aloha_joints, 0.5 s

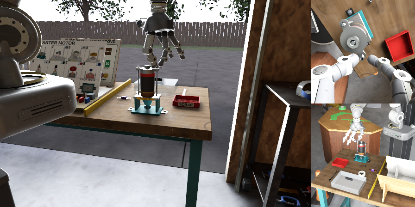R joints 22 14 11 111 -21 65 -17, 524 -97 210, 0 0 -100, 99 -16 0, 17, tips 0 -21 175, 30 125 157, 0 19 178, -30 123 158. Torso joints 787. Base. Camera -167 -529 329, 79 50 -34, 54 -84 1
[0.382, 0.242, 0.199, 1.942, -0.365, 1.130, -0.304, 0.11, 0.000, -0.021, 0.175, 0.030, 0.125, 0.157, 0.000, 0.019, 0.178, -0.030, 0.123, 0.158, 0.787, 0.000, 0.000, 0.000]

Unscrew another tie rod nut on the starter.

[0.304, 0.240, 0.108, 1.944, -0.337, 1.128, 0.662, 0.11, 0.000, -0.021, 0.176, 0.030, 0.125, 0.157, 0.000, 0.019, 0.178, -0.030, 0.125, 0.156, 0.787, 0.000, 0.000, 0.000]
